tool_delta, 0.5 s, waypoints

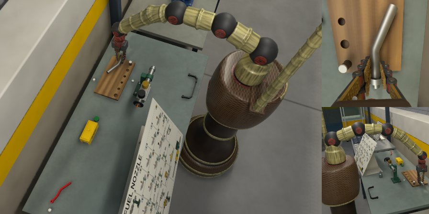R -121 1519 1118, 0 100 0, -95 0 32, 19. Base. Camera 1556, 8 89 45, 100 -9 0

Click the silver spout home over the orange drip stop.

R523491462502500498481 B500500500
